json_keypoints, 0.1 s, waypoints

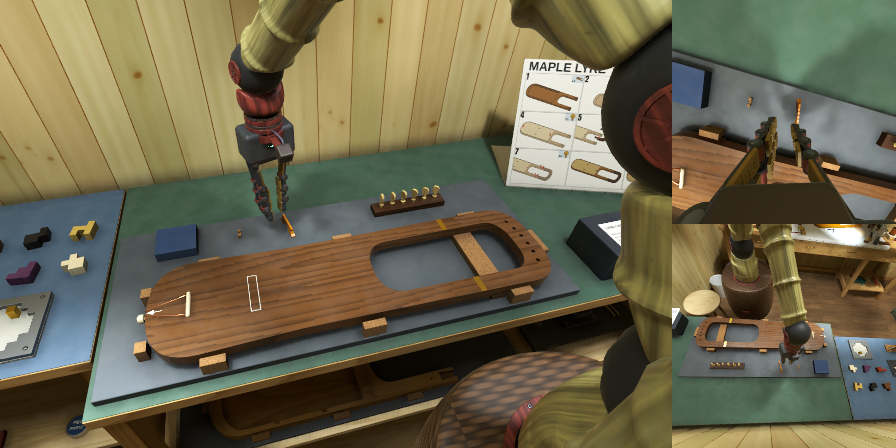R 592 300 99, -1 1 -100, 37 -93 -1, 22. Camera -37 298 622, 72 -14 -68, -19 -98 0
{"arm": {"points": [592.9, 299.2, 219.1, 584.3, 319.8, 99.3, 600.0, 280.8, 98.8]}}

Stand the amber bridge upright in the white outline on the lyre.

{"arm": {"points": [608.6, 275.2, 197.7, 601.8, 296.3, 77.9, 613.4, 255.8, 77.5]}}
